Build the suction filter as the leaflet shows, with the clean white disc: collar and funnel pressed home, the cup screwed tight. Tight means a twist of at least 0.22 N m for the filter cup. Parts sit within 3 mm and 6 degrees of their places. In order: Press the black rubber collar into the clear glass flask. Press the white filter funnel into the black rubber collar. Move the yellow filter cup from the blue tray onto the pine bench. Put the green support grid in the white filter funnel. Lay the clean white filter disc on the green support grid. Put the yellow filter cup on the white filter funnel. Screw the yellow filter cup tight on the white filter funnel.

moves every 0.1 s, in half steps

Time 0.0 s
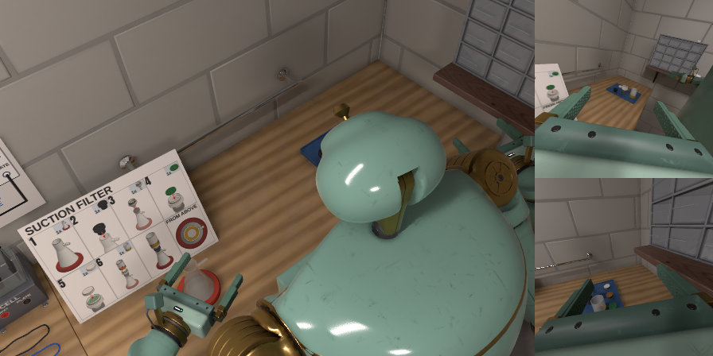C551 R608721459465507593592487536110e614723337 L455714369544507589590498456110e457725254

hold
B500502506
B501506521
B502510538
B502513548
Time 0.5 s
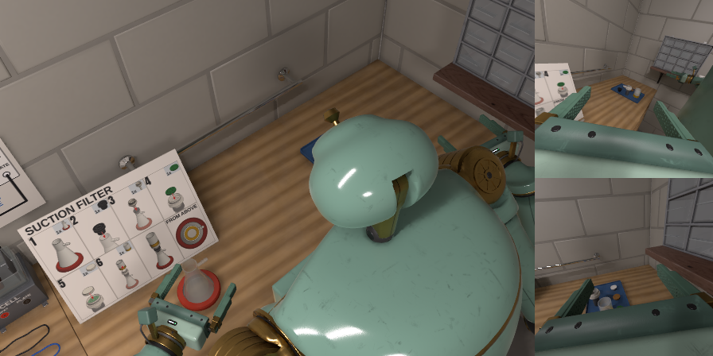C551 R596721463458507590589487543110e611723340 L450714361537507592593498463110e460725249

B502513548
B501510538
B501505520
hold
hold
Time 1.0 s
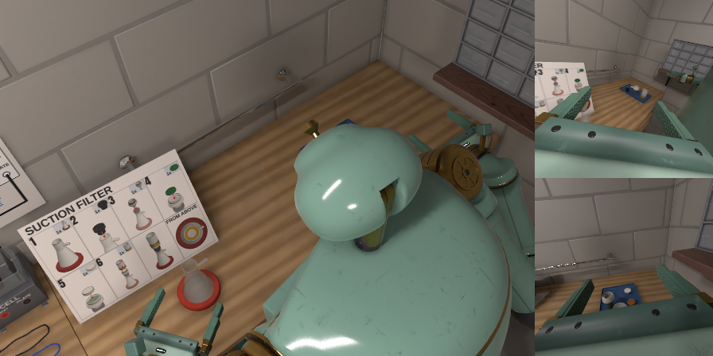C551 R582721466450507586585487551110e607723347 L445714352529507595596498471110e466725239

hold
hold
hold
hold
hold
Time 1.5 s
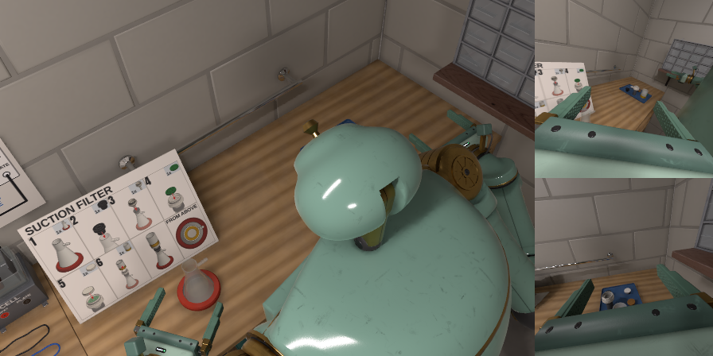C551 R582721466450507586585487551110e607723346 L445714352529507595596498471110e466725239

R499498502502500501500
R498498509503504505500
R495496519505508509500e494512511
R492496529508510516500e495516519
R489494540509514520500e487526526
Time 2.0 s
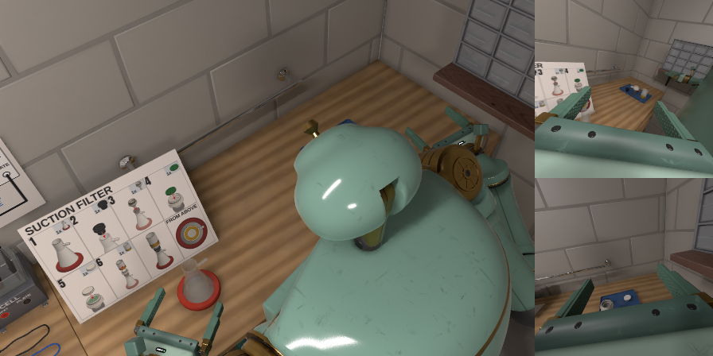C551 R581721471455498589589493545110e606726349 L445714352529507595596498471110e466725239

R490496548510520526500e478536534
R486500556509524530500e473540540
R484508562505526535500e468542546
R481518566500530536500e462544554
R472528567494532536500e456544559
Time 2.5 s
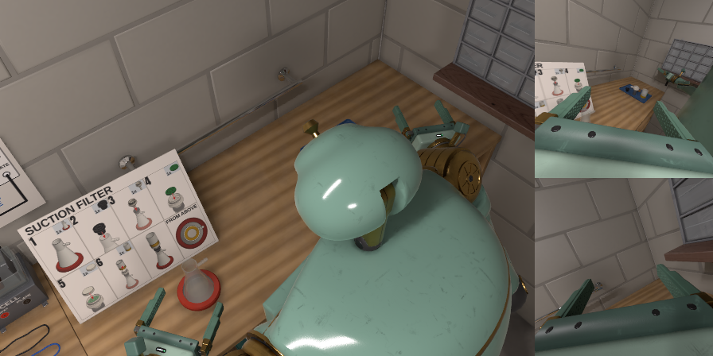C551 R577723487479483596596518524110e598736361 L445714352529507595596498471110e466725239

R462538567490532535500e453540565
R448556566480530532500e451536571
R434560560472528529500e449532574
R418566552464524523500e446526577
R402568543459518516500e444520580
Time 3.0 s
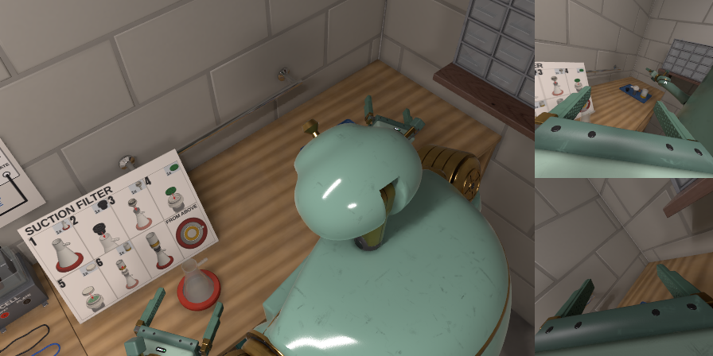C551 R561737503507503600589544493110e584746379 L445714352529507595596498471110e466725239

R393564532457512509500e442514579
R387556520455506502500e443508578
R389544509455502492500e445500576
R394534498457498486500e448494571
R403524490461494482500e451490565
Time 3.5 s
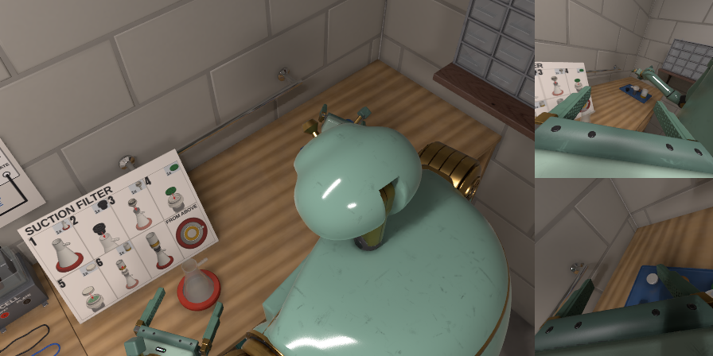C551 R532750507511540591590535474110e570747400 L445714352529507595596498471110e466725239

R416514487466492478500e454488561
R430504485470490476500e459486555
R443498485474490474500e464484548
R456494485479490475500e469484542
R467490487483492479500e474486533
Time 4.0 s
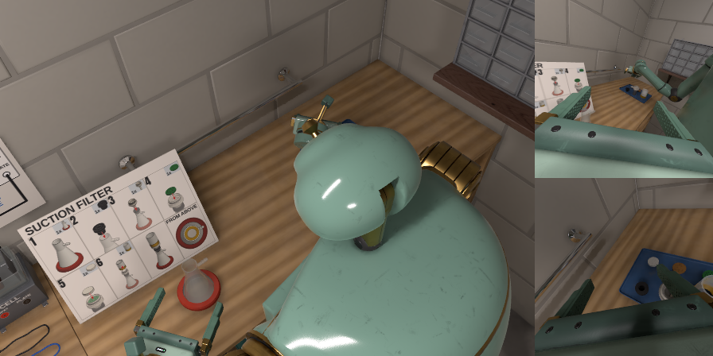C551 R516750503515557581597508476110e560743414 L445714352529507595596498471110e466725239

R476490491488494483500e480488525
R484492495492496488500e486490517
R492496497e493494509
R498498499498500499500
hold
hold
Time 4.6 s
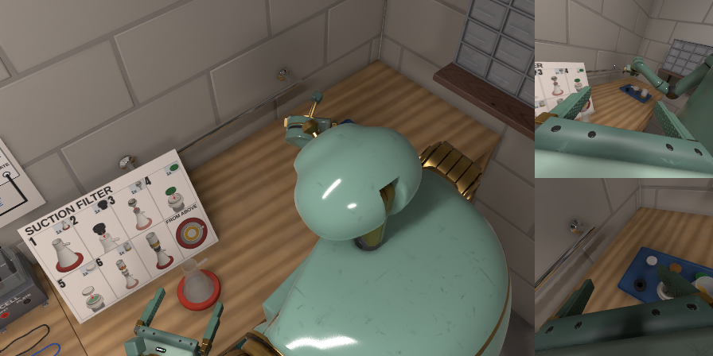C551 R513749502517560578598500478110e557741418 L445714352529507595596498471110e466725239

hold
R500502497500504500492
R499508494500510500479
R496522489500518500500
R492534484500526500488
R492548481500532500500
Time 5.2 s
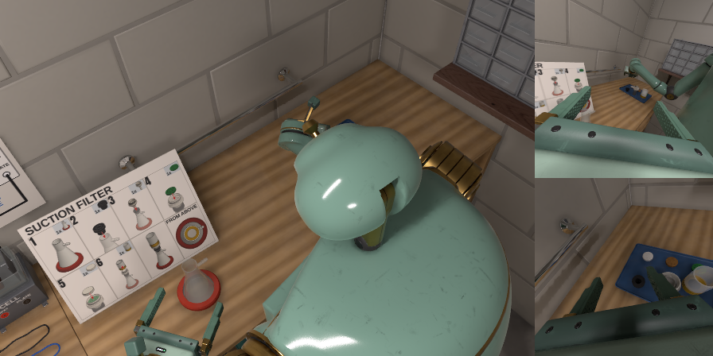C551 R512754501527560575594500467077e551742415 L445714352529507595596498471110e466725239

R493560479501534498486
R497572485501536498500
R503580492500534500494
R513582503500530500500
R518578512500524500500
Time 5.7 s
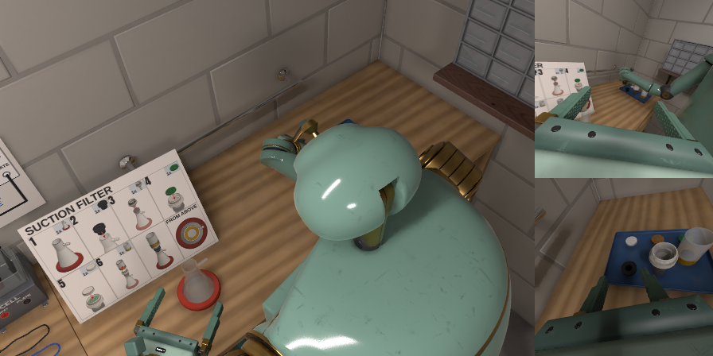C551 R512773498549560564579500439057e539739414 L445714352529507595596498471110e466725239

R519558515499516502500
R517536514499508502500
R509516507
R503504502
R500498500500500500500
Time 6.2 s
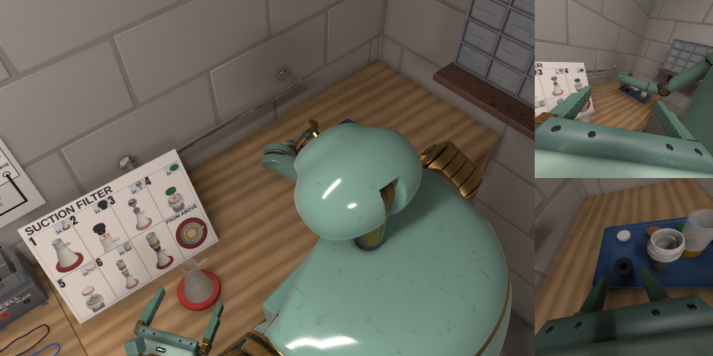C551 R515782501553560559574500433057e537737418 L445714352529507595596498471110e466725239

hold
hold
R507508508
R513518518
R520526526502502501500
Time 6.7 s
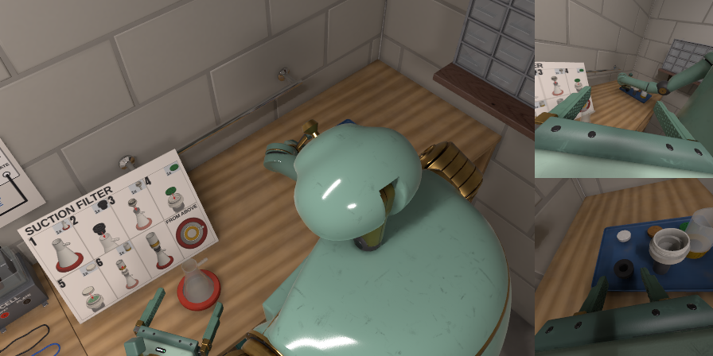C551 R517784503554560559574500433057e537736419 L445714352529507595596498471110e466725239

R523528529
R526528528
R524526527
R520522523
R515516517
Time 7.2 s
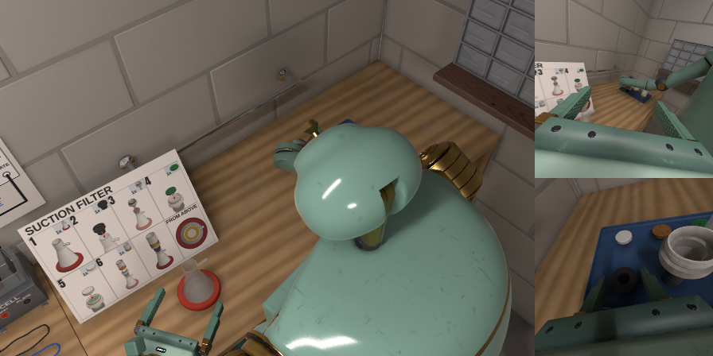C551 R523791510554560559574500432057e537732426 L445714352529507595596498471110e466725239

R508510509
hold
hold
R501500498499500502479
hold
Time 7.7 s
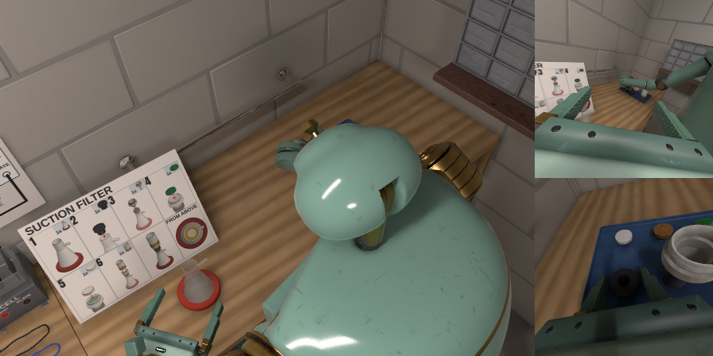C551 R524792511554560559574501433057e537732427 L445714352529507595596498471110e466725239

hold
hold
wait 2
R494486495500496500500
R487474484500492500500
R469466462500484500500
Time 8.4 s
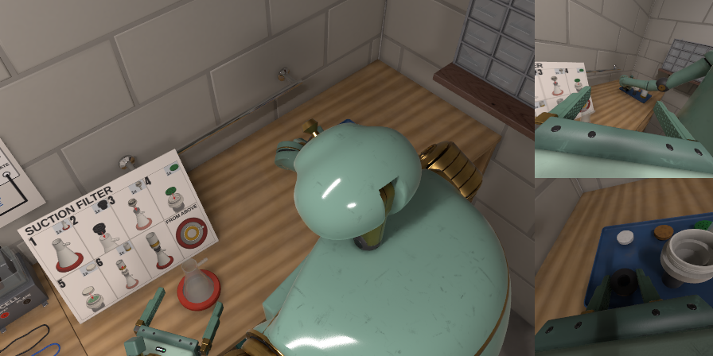C551 R523790510552561560576501435043e540734424 L445714352529507595596498471110e466725239

R453462440501476498500
R441460423501472498500
R438462415501468498500
R437466412500466500500
R438468410500466500500
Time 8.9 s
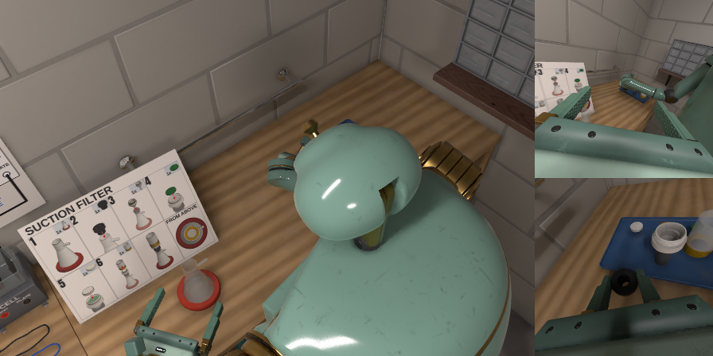C551 R508780491534560572590501456043e547744408 L445714352529507595596498471110e466725239

R438470407500468500500
R438472407500466500500e519514457
R439472406500466500500e520512462
R439472406500466500500
R438474405500466500500
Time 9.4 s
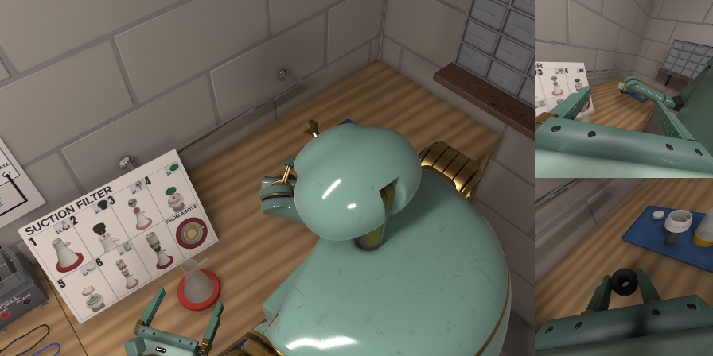C551 R492772467511560579599501485043e552748396 L445714352529507595596498471110e466725239

R439474403500464500500
R440476402500464500500
R440476402500464500500
R440476402500464500500
R440476402500464500500
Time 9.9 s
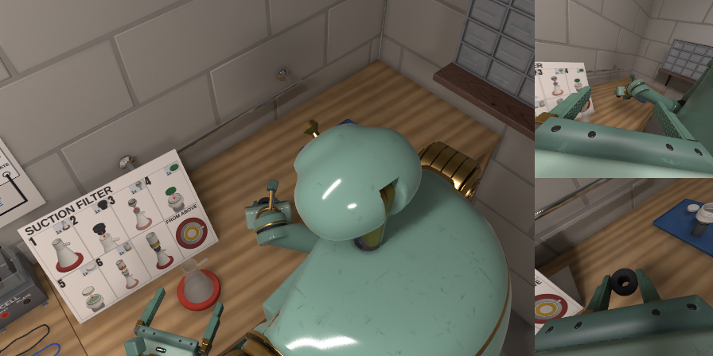C551 R475765442486560578598501517043e553749388 L445714352529507595596498471110e466725239

R440476402500462500500
R442476400500462500500
R442478400498462499500
R442478400498460499500e482496496
R445478402499460502500e483496502
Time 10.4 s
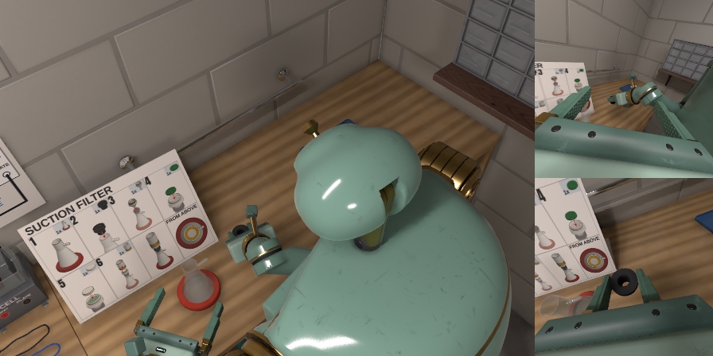C551 R459759416461561569587500549043e549748384 L445714352529507595596498471110e466725239

R448480405499460502500
R450482412499460502500
R453484417500462500500
R462486429500462500500
R469490442498464499500
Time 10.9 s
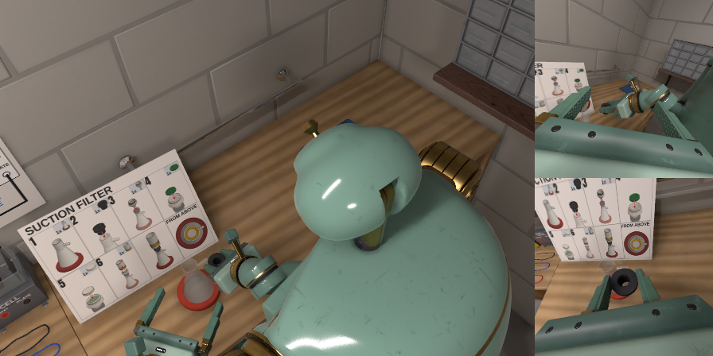C551 R447754394439560552565500576043e545747385 L445714352529507595596498471110e466725239

R480492464497472500500
R489496481499482502500
hold
R498500499500498500500
hold
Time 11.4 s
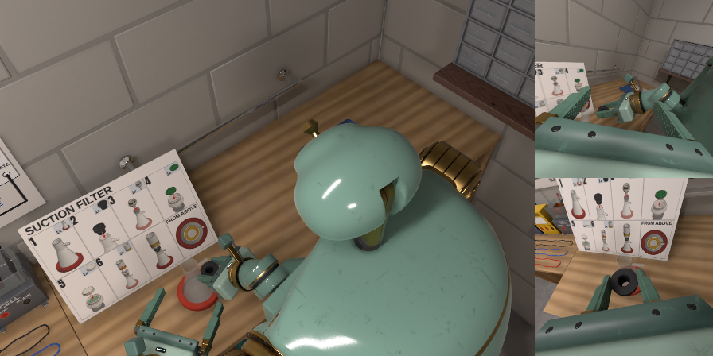C551 R443753388432560542553501585043e544747388 L445714352529507595596498471110e466725239

hold
R488500508
R472500519
R455502528
R444502535
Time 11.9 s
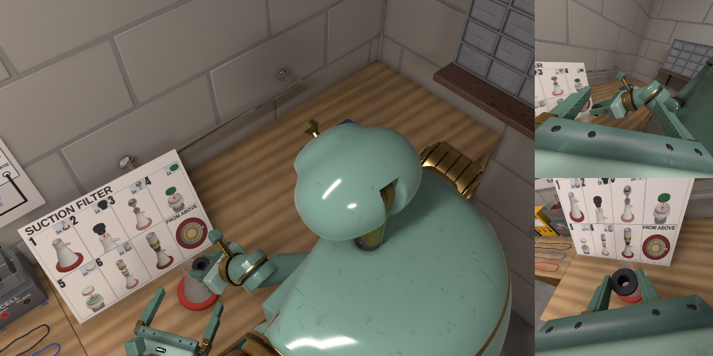C551 R437754393433561542554501584043e539746390 L445714352529507595596498471110e466725239

R444506535
R452512531503500500500
R471520518
R489526507500500500500
R499528502
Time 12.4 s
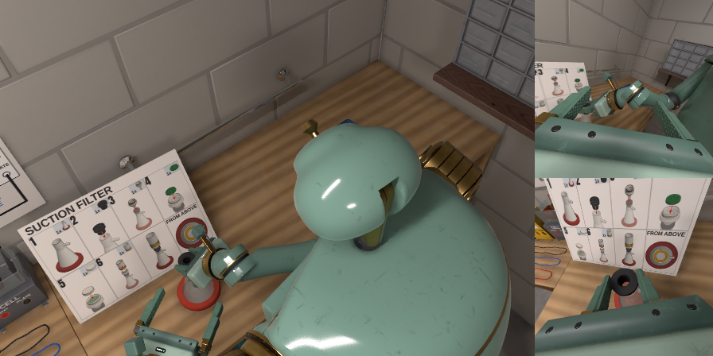C551 R428759398433561543554500584043e532743395 L445714352529507595596498471110e466725239

R502526501
R502524501
R501522498
R500514500
hold
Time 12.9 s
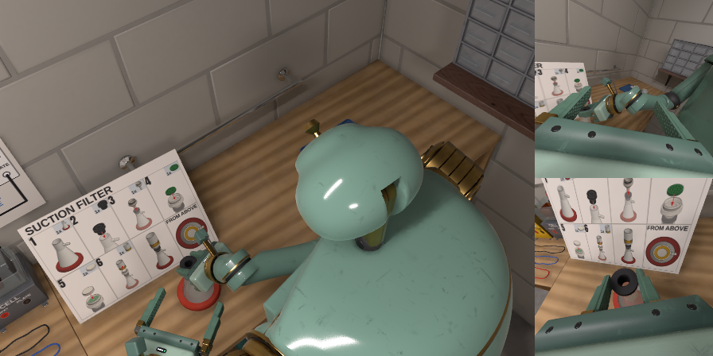C551 R428763398432560543554500584043e533743396 L445714352529507595596498471110e466725239

hold
R500506500
R500500500500500500500
R500498500
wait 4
R500496500
hold
hold
R500502500
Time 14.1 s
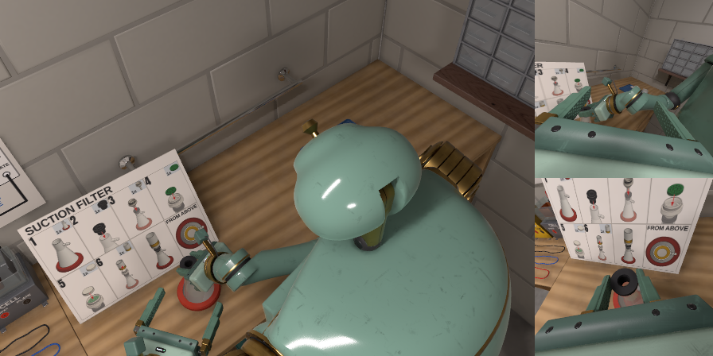C551 R428763398432560543554500584043e533743396 L445714352529507595596498471110e466725239

R500506500
R500508500
R500508500501500498521
hold
hold
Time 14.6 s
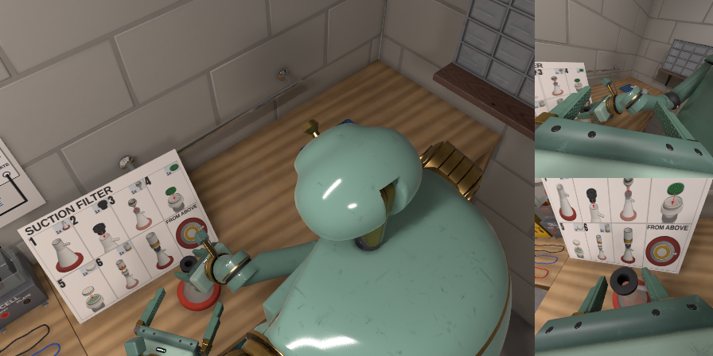C551 R428764398432560543554500584063e533743396 L445714352529507595596498471110e466725239

hold
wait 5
R503502500
hold
hold
hold
